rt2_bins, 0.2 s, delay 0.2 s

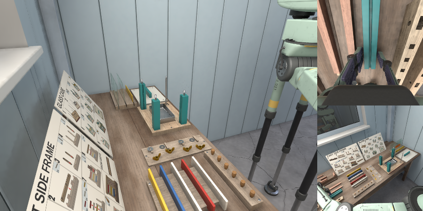R 746 468 746, 0 0 -100, -100 -2 0, 39. Base. Camera 1004 507 1252, -31 -84 -45, -94 35 -1

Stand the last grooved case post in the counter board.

0 128 128 128 128 128 126 254 128 128 128
